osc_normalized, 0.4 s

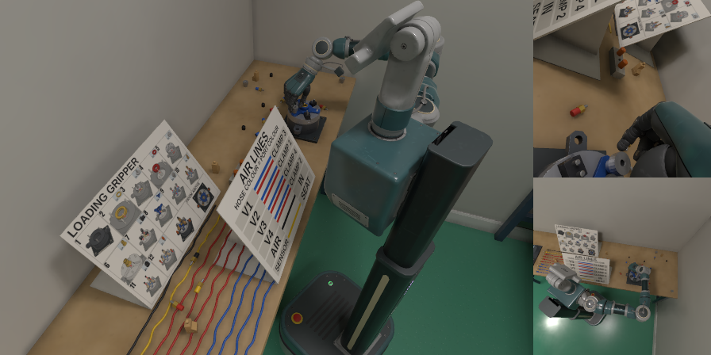R 499 -230 121, 11 0 -99, 7 100 1, 17, tips 15 25 124, 15 69 126, 7 44 74, -10 40 66, -21 39 60. Base. Camera -187 590 884, 49 -48 -73, -70 -72 0

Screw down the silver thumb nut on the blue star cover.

[-0.067, -0.065, 0.013, 0.005, 0.115, -0.004, 0.69, -0.001, 0.008, 0.000, 0.000, -0.019, -0.003, 0.000, 0.000, 0.000, 0.000, 0.000, 0.000, 0.000, 0.000, 0.000, 0.000, 0.000, 0.000]
